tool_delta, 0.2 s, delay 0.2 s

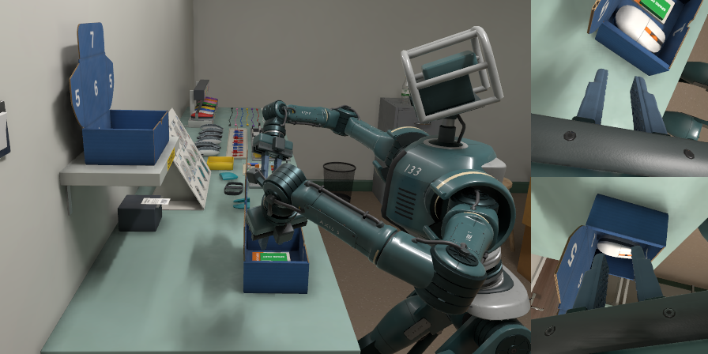R 25 449 1402, -6 81 -59, 88 32 35, 26. L 23 445 975, -9 78 62, 93 -16 33, 26. Base. Camera 627, 1 30 95, 100 -2 0

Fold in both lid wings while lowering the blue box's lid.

R539421504498479549500 L522453508489514533500 B500500500
